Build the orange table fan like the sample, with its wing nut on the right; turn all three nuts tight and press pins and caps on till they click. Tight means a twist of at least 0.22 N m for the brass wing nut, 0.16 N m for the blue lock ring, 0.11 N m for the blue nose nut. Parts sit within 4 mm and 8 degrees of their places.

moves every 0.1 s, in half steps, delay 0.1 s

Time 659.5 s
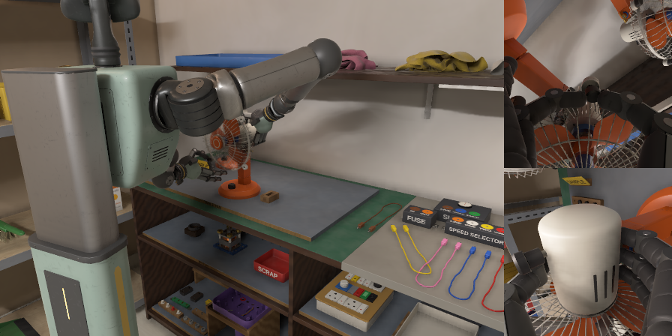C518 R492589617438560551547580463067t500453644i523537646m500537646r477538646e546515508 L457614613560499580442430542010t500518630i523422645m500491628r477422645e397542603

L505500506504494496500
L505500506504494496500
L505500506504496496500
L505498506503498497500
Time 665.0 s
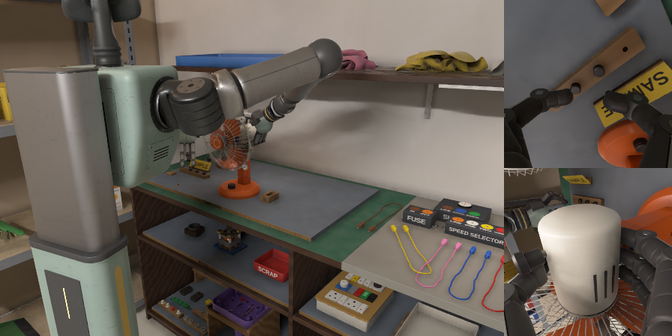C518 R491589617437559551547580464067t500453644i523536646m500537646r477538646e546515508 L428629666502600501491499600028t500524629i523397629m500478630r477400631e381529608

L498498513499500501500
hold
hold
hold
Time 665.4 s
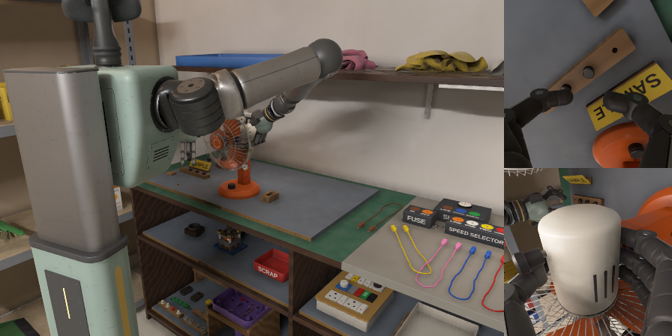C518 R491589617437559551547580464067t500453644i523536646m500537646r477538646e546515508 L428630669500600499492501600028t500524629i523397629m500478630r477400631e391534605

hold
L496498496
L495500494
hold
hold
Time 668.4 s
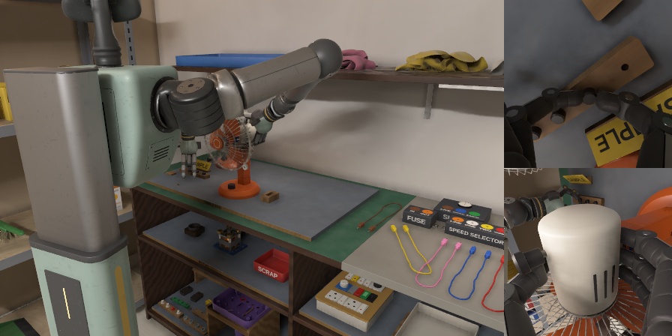C518 R491589617437559550548581465067t500453644i523536646m500537646r477538646e546515508 L428643669500600499492501600010t500516628i523403634m500488630r477406636e394545604

Li500507505r500507504
Li500507504m500523484r500504503
Li500505504r500503502
R495510494499494499500 L496494496i500506504r500504503
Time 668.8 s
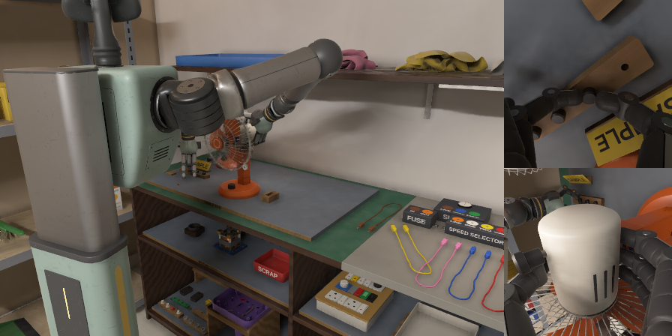C518 R491589617437559550548581465067t500453644i523536646m500537646r477538646e546515508 L428643669500600499492501600010t500516628i523412640m500488630r477411640e394545604

R495510494499492499500 L496490496i500507504r500502501
L497482497i500503502
R495510494500496497500 L497474497i500501500r500498499
L496468496i500501500
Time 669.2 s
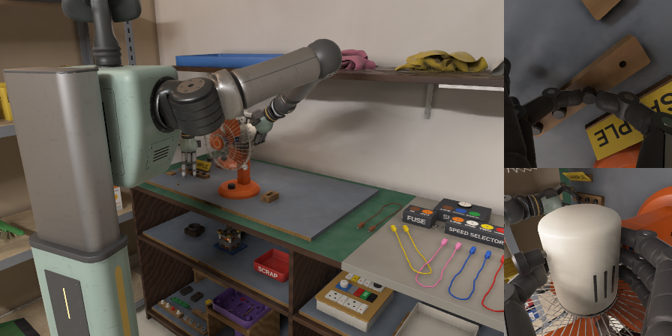C518 R491589617436559549548581465067t500453644i523536646m500537646r477538646e545515508 L428639669500600499492501600010t500516628i523416643m500488630r477416643e394542605

R495510494500498497500 L496466493
L498462486501496499500i500503501
L502462476504494496500i500504502
L508476458509488492500e417478522
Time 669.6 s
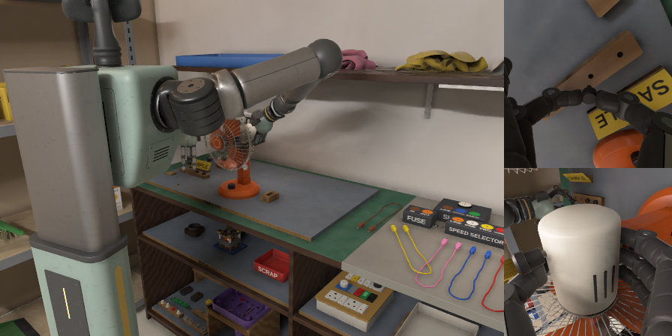C518 R491589617436559550548581465067t500453644i523536646m500537646r477538646e546515508 L428632667501600501489499599010t500516628i523419644m500488630r477413641e386534607

L517492441510482488500e403506521
L521498434513480485500e403522515
L526502422518476481500e405534508
L534502410519470477500e416534500
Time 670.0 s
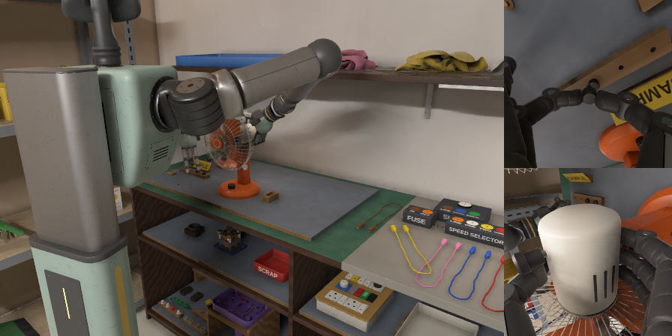C518 R491589617436559550548581465067t500453644i523536646m500537646r477538646e546515508 L433631654511599513474490596010t500516628i523421645m500488630r477413641e364537610

L537504398520468471500
L539504391520468468500
L539506388518468467500
L542506389517468465500
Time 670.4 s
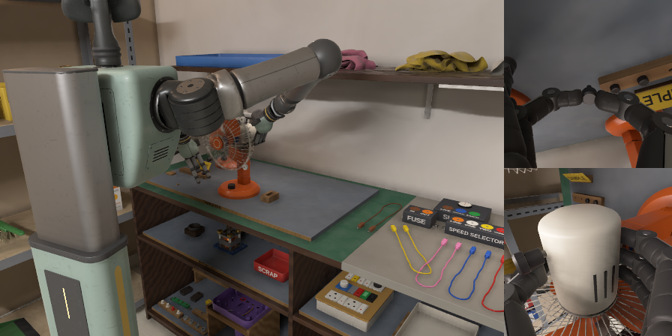C518 R491589617437559550548581465067t500453644i523536646m500537646r477538646e546515508 L442632632527591532449485584010t500516628i523421645m500488630r477413641e352544610

L539508388516470464500
L539508391516470461500
L539508391515472460500e543558493
L539506391513474458500e556568487
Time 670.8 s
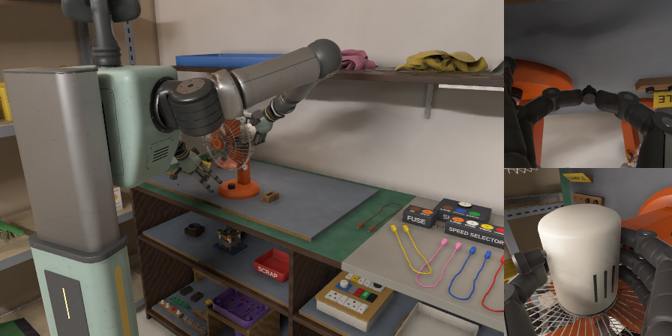C518 R491589617437559550548581465067t500453644i523536646m500537646r477538646e545515508 L451633608541577549428494569010t500516628i523421645m500488630r477413641e357555609

L539506391512476457500e560582477
L540508390511476455500i500501500m500524483e569586472
L539506391511478455500e591564469
L539504391511480455500e612542465
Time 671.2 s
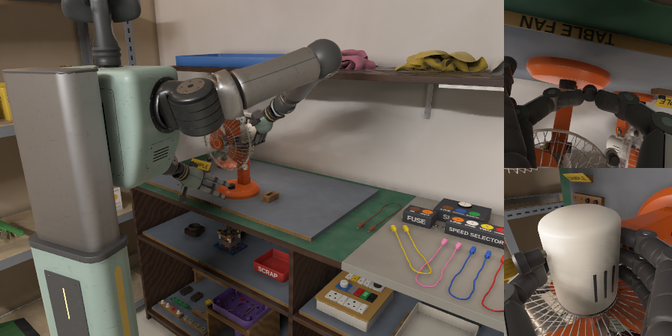C518 R491589617436559550548581465067t500453644i523536646m500537646r477538646e545515508 L458635588551560561418512557010t500516629i523422645m500489630r477413641e367570604

L543500396509482454500e621534457
L547494406508486455500e616534449
L556478425508488458500
L566458448507492464500
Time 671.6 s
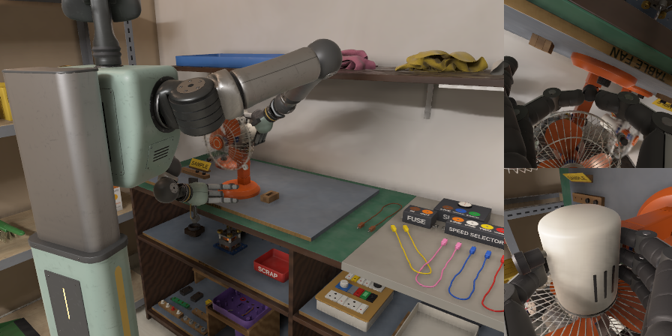C518 R491589617436559550548581465067t500453644i523536646m500537646r477538646e545515508 L469634567559538571420536548010t500516629i523422645m500489630r477413641e391579595

L566446480504494466500
L560440513504494463500
L546442545505496461500
L535446571505496458500
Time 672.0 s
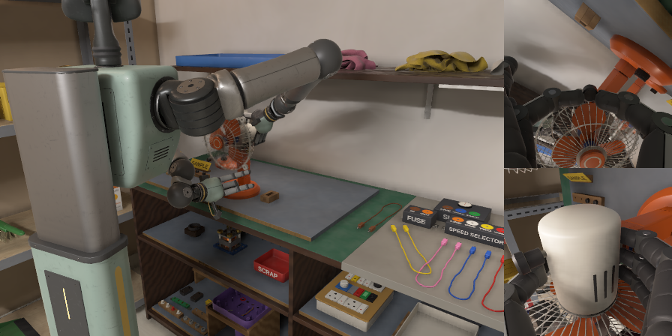C518 R491589617436559550548581465067t500453644i523536646m500537646r477538646e545515508 L483622565562518576429555545010t500516629i523422645m500489630r477413641e406577588

L525454578505498461500
L516466562504500469500
L507480537502500482500
L499490514500500492500
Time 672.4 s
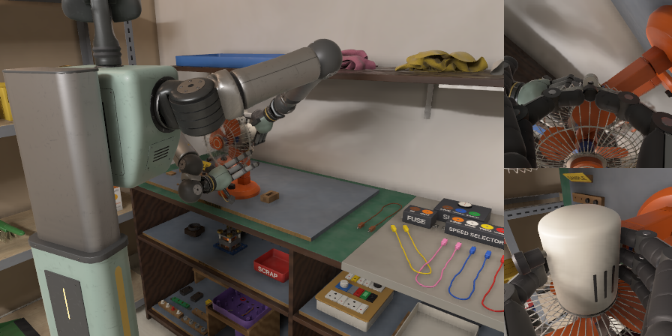C518 R491589617436559550548581465067t500453644i523536646m500537646r477538646e545515508 L488613580564499577446570546010t500516629i523422645m500489630r477413641e414559591

hold
hold
L499500499499500501500
L499500501496504504500
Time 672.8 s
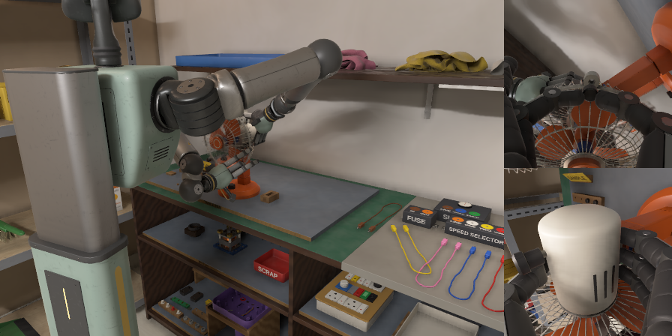C518 R491589617436559550548581465067t500453644i523536646m500537646r477538646e545515508 L488613581564499577447571546010t500516629i523422645m500489630r477413641e414559591

L497500506493510507500
L497498508490514509500
L498498507490512509500
L497498503494508505500
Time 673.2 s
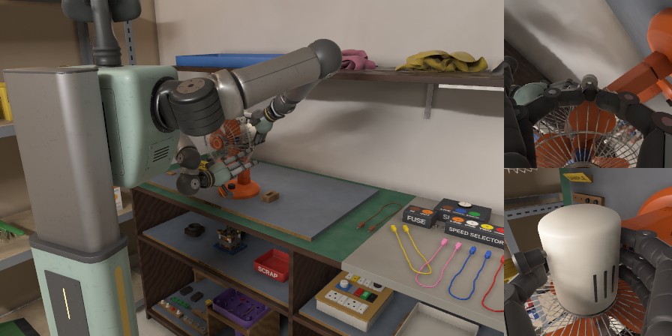C518 R491589617436559550548581465067t500453644i523536646m500537646r477538646e545515508 L488613582569506572446571546010t500516629i523422645m500489630r477413641e413553593

L497498500
hold
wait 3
L500498500
hold
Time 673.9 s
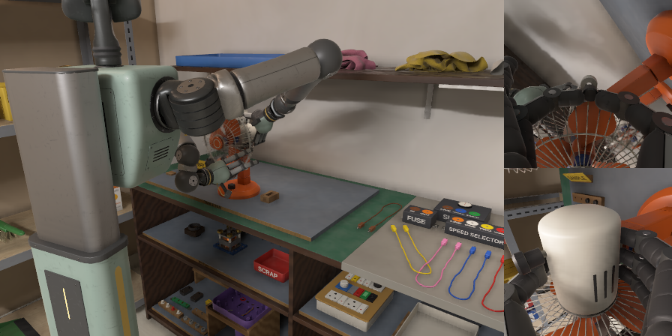C518 R491589617436559550548581465067t500453644i523536646m500537646r477538646e545515508 L488613582571509570446571546010t500516629i523422645m500489630r477413641e412549594

hold
L497498500
hold
L499498501
L500498503
L501498504
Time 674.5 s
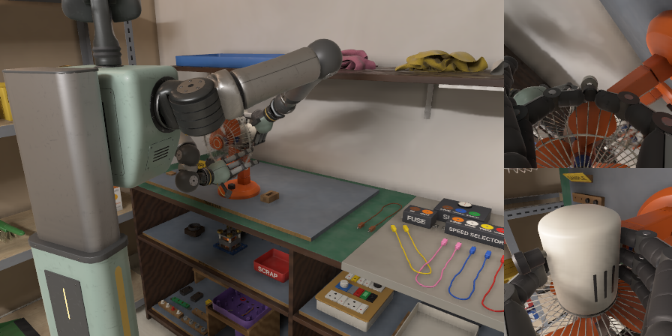C518 R491589617436559550548581465067t500453644i523536646m500537646r477538646e545515508 L489613582571509570446571546010t500516629i523422645m500489630r477413641e413549594

L500498503
L500498503
hold
hold
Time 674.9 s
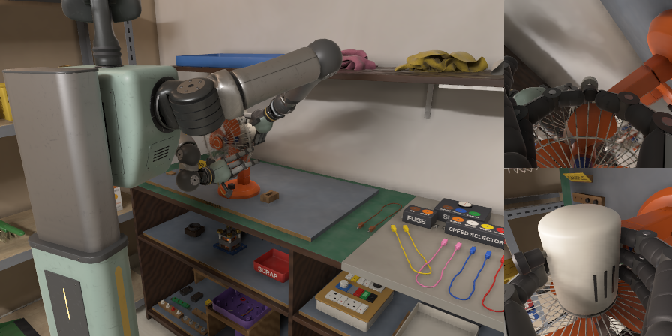C518 R491589617436559550548581465067t500453644i523536646m500537646r477538646e545515508 L489613583571509570446571546010t500516629i523422645m500489630r477413641e413548594

hold
L500496503
L503496506
R495510494499498499500 L504496507
R495510494499500499500 L507496507
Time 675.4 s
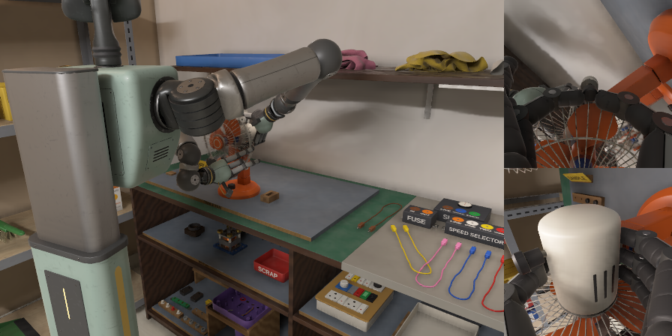C518 R491589617436559550548581465067t500453644i523536646m500537646r477538646e545515508 L490613584571509570446571546010t500516629i523422645m500489630r477413641e413548594

L507496510500500500500t500486490m500522484
R495510494499502499500 L507496510
L507496510
R495510494499502499500
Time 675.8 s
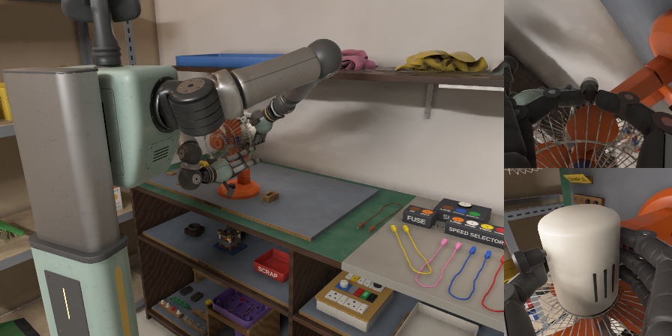C518 R491589617437559551548581465067t500453644i523536646m500537646r477538646e546515508 L491613585571509570446571546010t500516629i523422645m500489630r477413641e414546593

L505496509
hold
hold
hold
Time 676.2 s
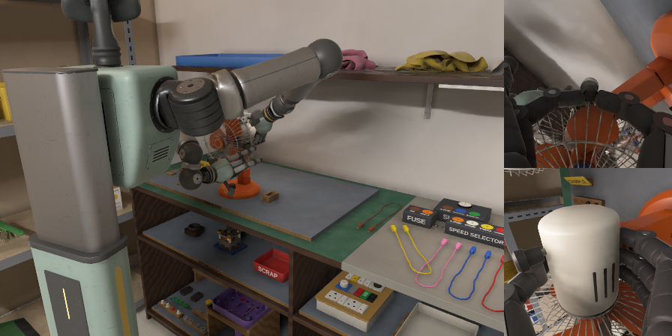C518 R491589617438559551548581466067t500453644i523536646m500537646r477538646e546515508 L491613585571509570446571546010t500516629i523422645m500489630r477413641e414546593

L501498504
L499498501
L499498501500500500500
hold
hold
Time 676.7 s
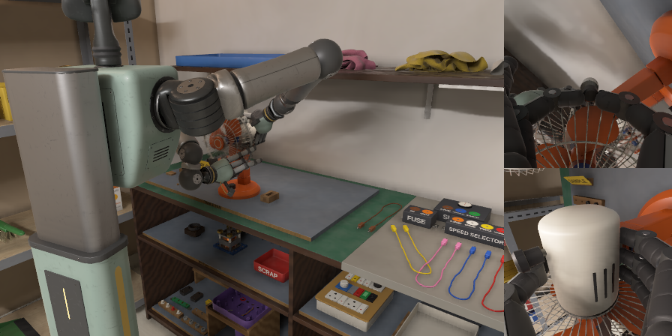C518 R491589617438559551548581466067t500453644i523536646m500537646r477538646e546515508 L491613585571509570446571546010t500516629i523422645m500489630r477413641e414547593

Lt500492496m500512494r500499500
Lt500499500m500501500
Lt500501500m500499500
hold
Lt500502500r500501501
Lm500498500r500502502
Lt500506500i500498499m500494500r500500501
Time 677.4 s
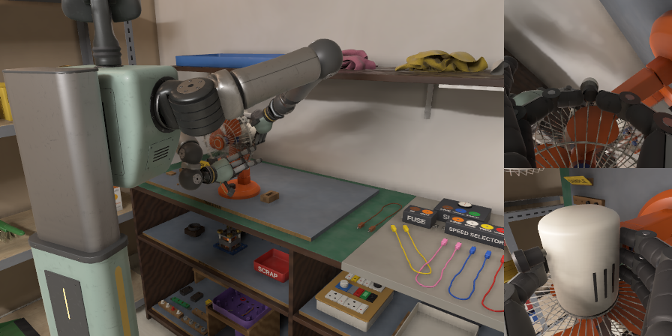C518 R491589617438559551548581466067t500453644i523536646m500537646r477538646e546515508 L491613585571509570446571546011t500517628i523422645m500488630r477412641e414546593

Lt500509501i500488493m500489501r500492494
Li500486492m500492501r500492494
Lt500503501i500486492r500488491
R495510494496502498500 Lt500499500i500485490r500489491
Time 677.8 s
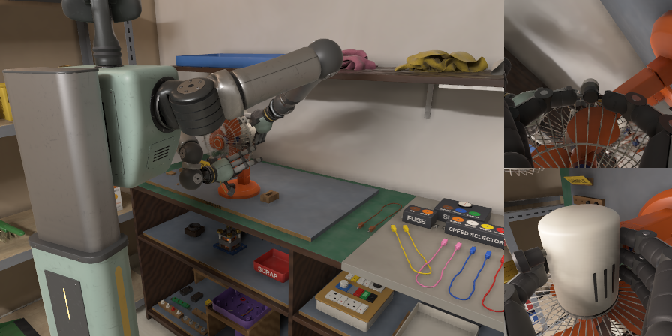C518 R491589617438559551548581465067t500453644i523536646m500537646r477538646e546515508 L491613585571509570446571546028t500525629i523412639m500480630r477410639e414546593

Li500488492
Lr500496497
Li500496496r500496497
hold
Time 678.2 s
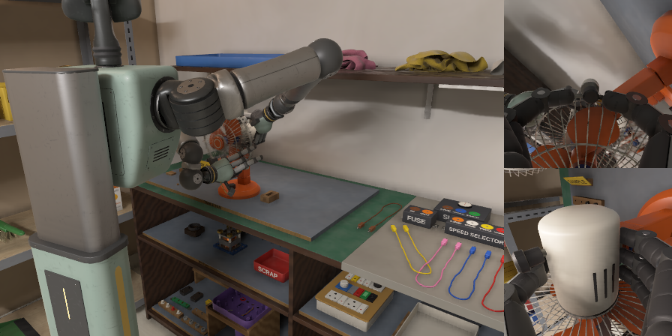C518 R491589617438559551548580465067t500453644i523536646m500537646r477538646e546515508 L491613585571509570446571546027t500523629i523399631m500479630r477403634e414546593

Lr500496496
Lr500496497
L493498495
L486496488r500496496
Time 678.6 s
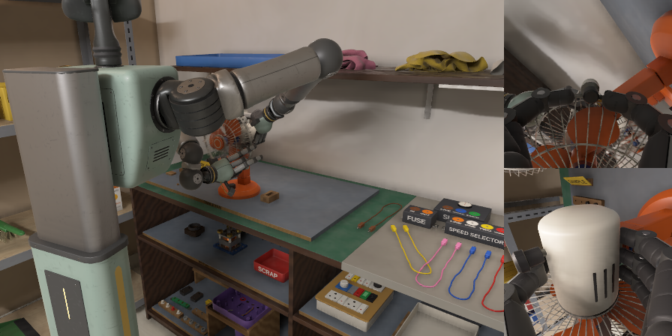C518 R491589617438559551548581465067t500453644i523536646m500537646r477538646e546515508 L491613585571509570446571546026t500523629i523398629m500479630r477400631e414546593

L474494480r500498498
L456494473500500506500
L430490474499502520500t500501500m500499500
L406482486500504538500
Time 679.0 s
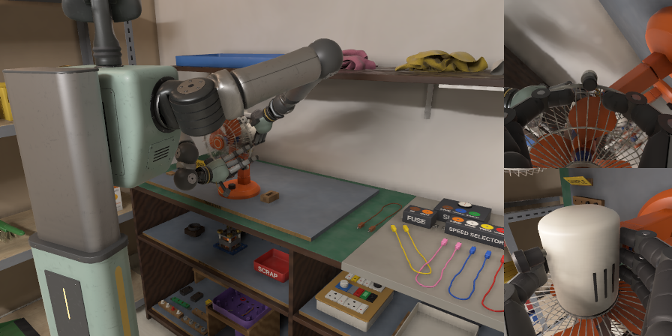C518 R491589617438559551548581465067t500453644i523536646m500537646r477538646e546515508 L484612580571512570443569546026t500523629i523398629m500479630r477397629e405551598

L393482498501508548500
L394492505501512551500
L406512507501514551500
L422538509499514550500
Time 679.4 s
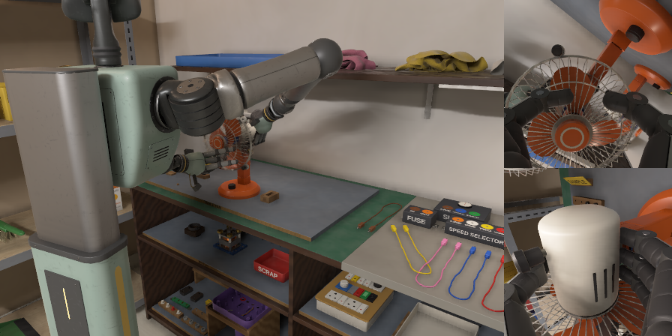C518 R491589617438559551548580465067t500453644i523536646m500537646r477538646e546515508 L462610580567537565426545550028t500524629i523398629m500478631r477397629e373559607

L438562516498516548500
L451576526496518547500
L460572542497520544500e464466508
L466558558494524544500e477434513
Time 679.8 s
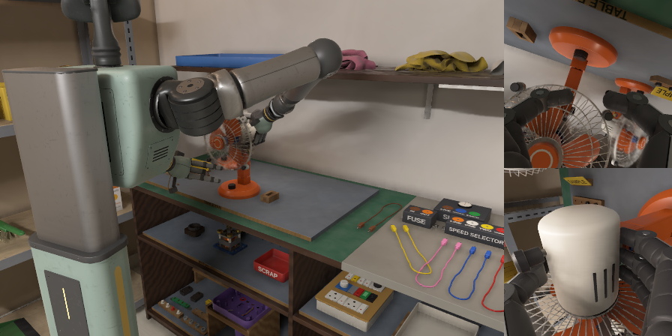C518 R491589617438559552548580465067t500453644i523536646m500537646r477538646e546515508 L451622584558558557422522558028t500524629i523398629m500478631r477397629e357564606

L474534581492524545500e472428514
L477516602492526545500e464432508
L479500614491528543500e471428507
L481494615487530542500
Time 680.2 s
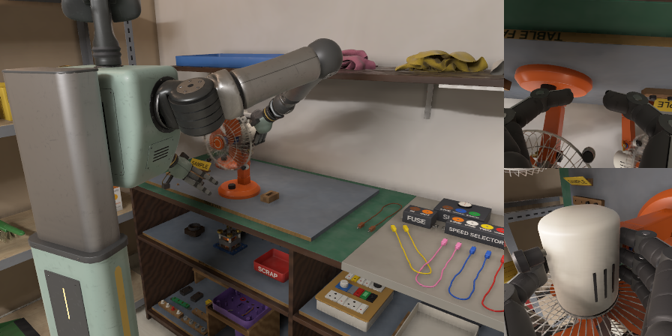C518 R491590617438559552548581465067t500453644i523536646m500537646r477538646e546515508 L445632600546577545430500572028t500524629i523398629m500478631r477397629e351550609

L483492615485532540500
L485492617484534539500
L486494615483534537500
L485496614481534536500e576468506
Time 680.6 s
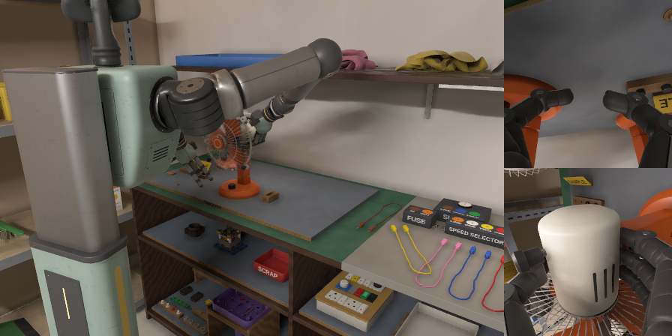C518 R491590617438559552548580465067t500453644i523536646m500537646r477538646e546515508 L441631628527593525454489588028t500524629i523398629m500478631r477397629e354537610

L485496606483534532500e592464503
L487492590485528525500e593474499
L488494579485524522500e602492493
L488498570486522518500e610506487
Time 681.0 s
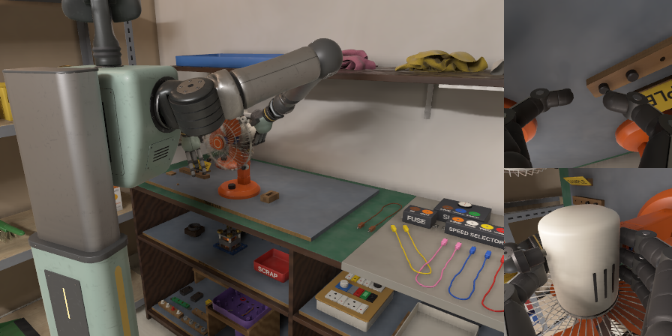C518 R491589617438559551548580465067t500453644i523536646m500537646r477538646e546515508 L438630650510599508478494597028t500524629i523398629m500478631r477397629e373532610

L492498559489518515500
L494494546491514511500
L496494525
L497496508501502501500
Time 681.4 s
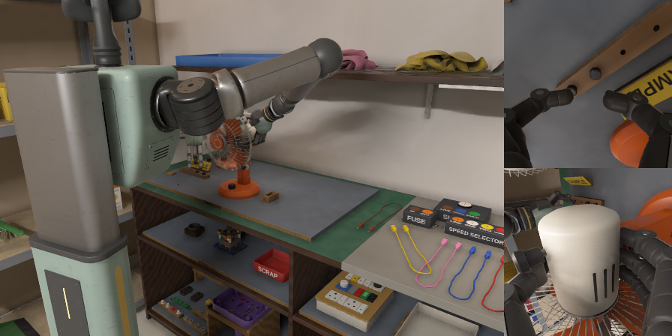C518 R491590617438559551548580465067t500453644i523536646m500537646r477538646e546515508 L436630661501600498491502600028t500524629i523398629m500478631r477397629e392535605

hold
hold
L497498497500500500500
hold
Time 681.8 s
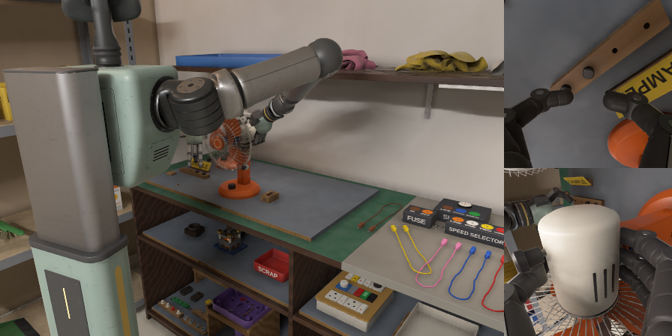C518 R491590617438559551548580465067t500453644i523536646m500537646r477538646e546515507 L436630662500600499492501600028t500524629i523398629m500478631r477397629e393535605

L496506496
L496518496
L496534496
L496546496
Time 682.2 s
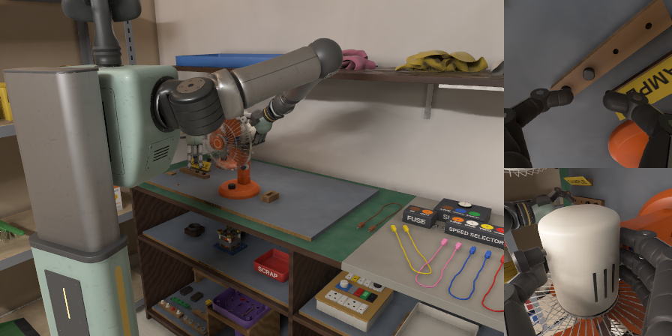C518 R491590617438559552548580465067t500453644i523536646m500537646r477538646e546515508 L436632662500600499492501600028t500524629i523398629m500478631r477397629e393538605

L497546494
L496534496
L497522497
L497514497
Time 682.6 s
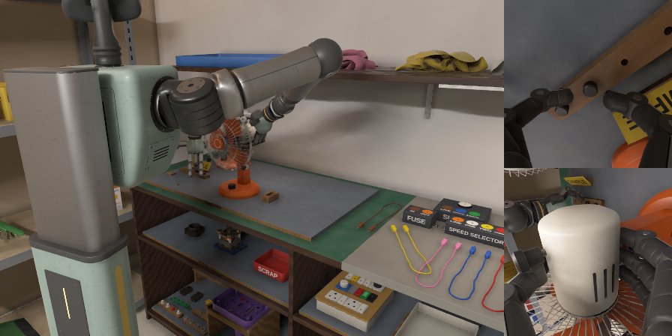C518 R491590617438559551548580465067t500453644i523536646m500537646r477538646e546515507 L436641662500600499492501600028t500524629i523398629m500478631r477397629e395543604

hold
L496500496
Lt500497500m500502500
Lt500494500m500505500
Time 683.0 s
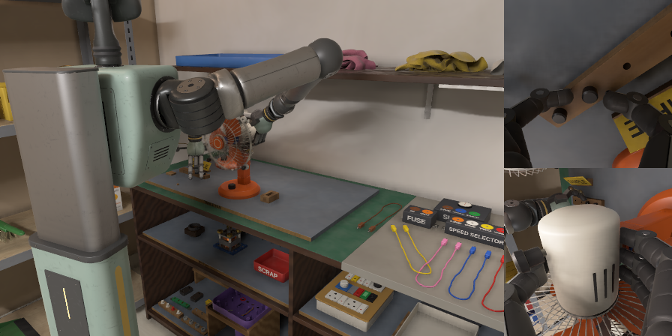C518 R491590617438559551548580465067t500453644i523536646m500537646r477538646e546515508 L436643662500600499492501600028t500524629i523398629m500478631r477397629e395544604

hold
Lm500505500
Lt500497500m500505500
Lm500505500
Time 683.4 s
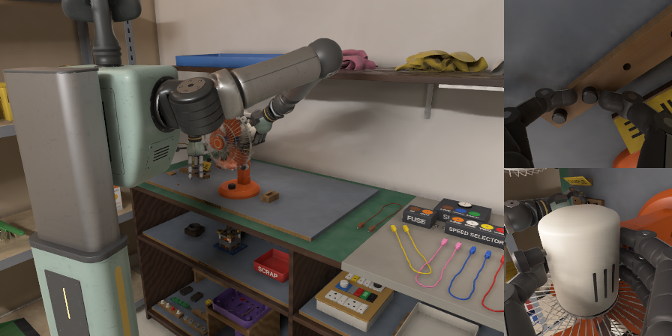C518 R491590617438559551548580465067t500453644i523536646m500537646r477538646e546515508 L436643662500600499492501600019t500519629i523398629m500483631r477397629e395544604

Lt500497500m500505500
Lt500501500m500505500
Lt500498498m500505497r500501501
Lt500492494i500502502m500513491r500506505
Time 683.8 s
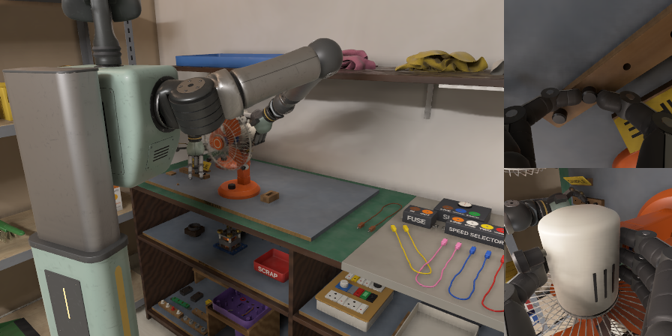C518 R491590617438559551548580465067t500453644i523536646m500537646r477538646e546515507 L436643662500600499492501600013t500518630i523398629m500487631r477397629e395544604

Lt500486491i500504504m500520485
Lt500485491i500506505m500520486r500506505
Lt500485492i500506505m500522486r500506505
Li500506505r500506505
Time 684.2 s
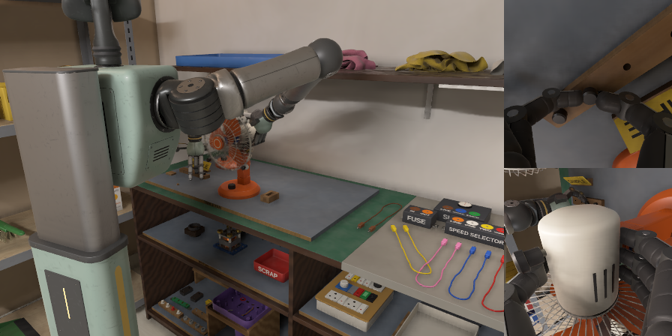C518 R491590617438559551548580465067t500453644i523536646m500537646r477538646e546515507 L436643662500600499492501600010t500516628i523403633m500488630r477404634e395544604

Li500507505r500507505
Li500507504m500523485r500507504
Li500507504m500523484r500506504
Li500507504r500506504
Li500506504r500507504
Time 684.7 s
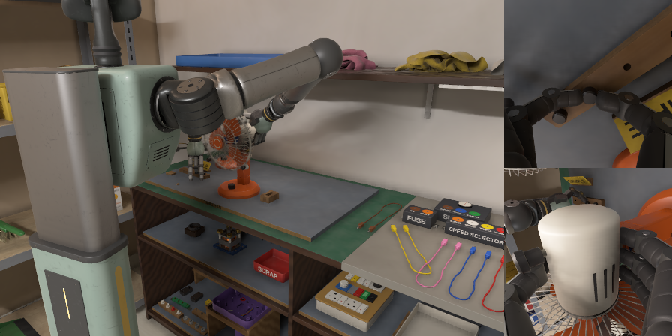C518 R491590617438559551548580465067t500453644i523536646m500537646r477538646e546515507 L436643662500600499492501600010t500516628i523411639m500488630r477412640e395544604

L496498496i500506503r500504502
L495498494i500506503
Li500506503r500502501
hold
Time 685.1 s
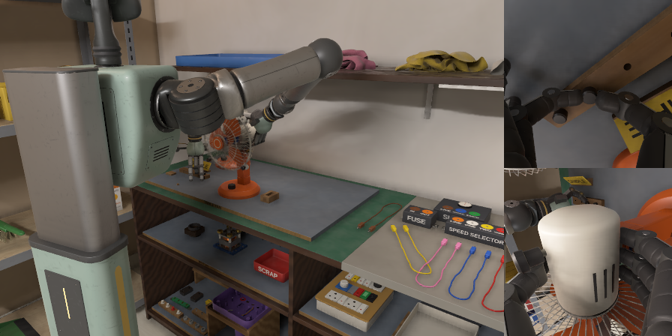C518 R491590617438559551548580465067t500453644i523536646m500537646r477538646e546515507 L436643662500600499492501600010t500516628i523418643m500488630r477417643e395544604

hold
R497510497494502503500
R499510499490504507500 L496498493
R500510500488506508500 L496492493
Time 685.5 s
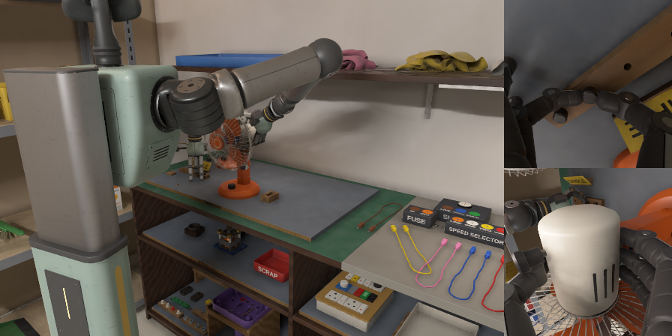C518 R491590617438559551547581464067t500453644i523536646m500537646r477538646e546515508 L436643662500600499492501600010t500516628i523422645m500488630r477419644e395544604

R500508500487506509500e494506517 L496486493
R500508497490502507500e492502518 L496478493
R497508497494500503500 L496472493
L497466494
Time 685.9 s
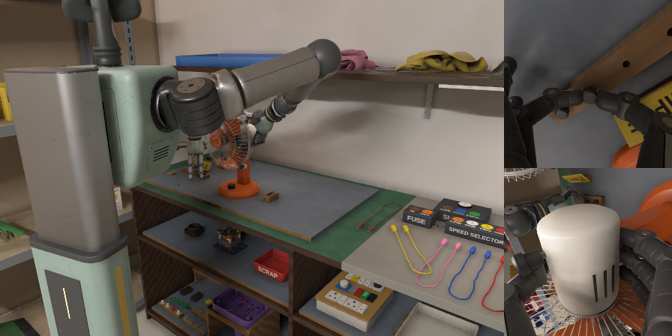C518 R492590618435559549543581459067t500453644i523536646m500537646r477538646e545515509 L436640661500600499492501600010t500516629i523422645m500488631r477419644e393540605

L497462494500502500500
L498450489503504497500
L498436477506510495500
L499426463513518491500
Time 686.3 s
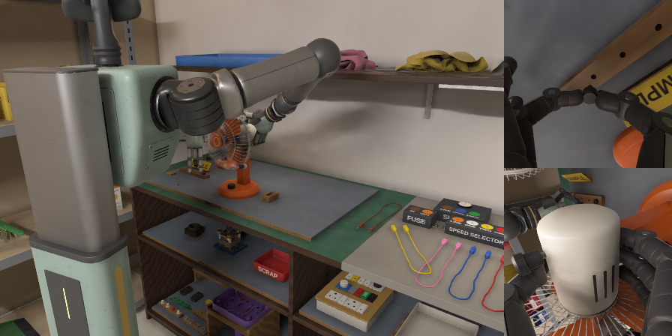C518 R492590618435559549543581460067t500453644i523536646m500537646r477538646e545515509 L436630660501600501494499600010t500516629i523422645m500488631r477419644e385532607

L504424451518522487500
L507420442522526483500
L510414434525530483500
L509408430528532486500
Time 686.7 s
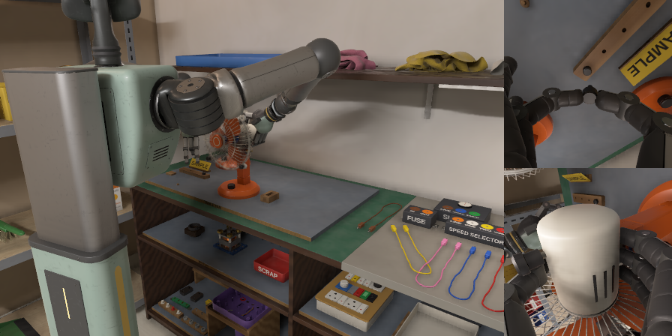C518 R492590618435559549543581460067t500453644i523536646m500537646r477538646e545515509 L438613649513598514511484598010t500516629i523422645m500488631r477419644e362520609

L509410430529532487500
L509410430530532489500
L509412430530532489500
L512414433533532489500
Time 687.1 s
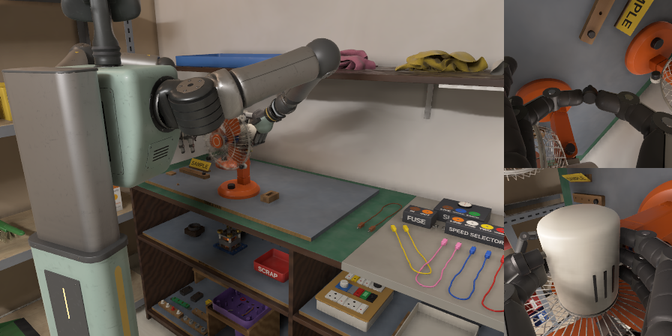C518 R491590618435559549543581460067t500453644i523536646m500537646r477538646e545515509 L440596637526592529528464589010t500516628i523422645m500488631r477419644e350513606

L511424438534530490500
L511436447537528493500
L511450455540528493500
L511466465541528495500e495488491
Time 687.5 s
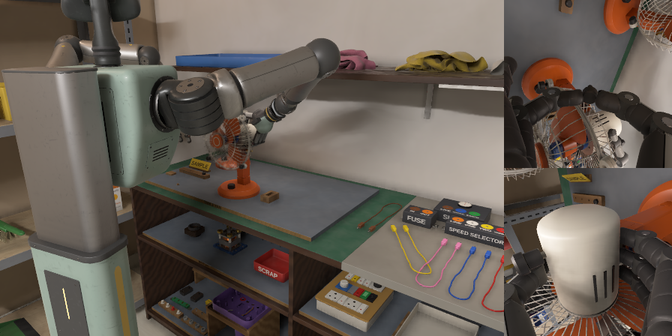C518 R491590618435559549543581460067t500453644i523536646m500537646r477538646e545515509 L443579624541580545542440568010t500516628i523422645m500488631r477419644e343507602

L513478472545526496500
L514486477547524498500
L514492479547522498500
L514494482550520498500
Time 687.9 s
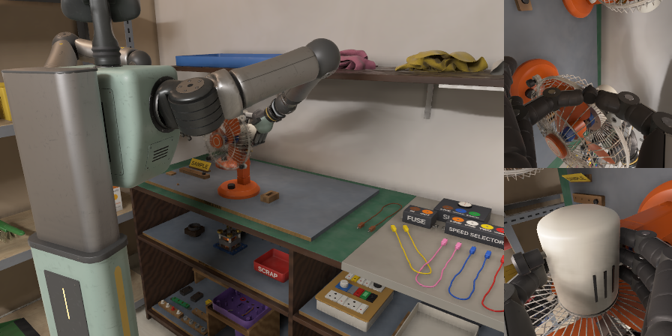C518 R492590618435559549543581460067t500453644i523536646m500537646r477538646e545515509 L446573618555558561551420531010t500516628i523422645m500488631r477419644e343506602

L514494479551518499500t500486492m500523482r500501500
L514492479551516502500
L515492481550514501500e538508512
L515492481550510501500r500502501e555480498
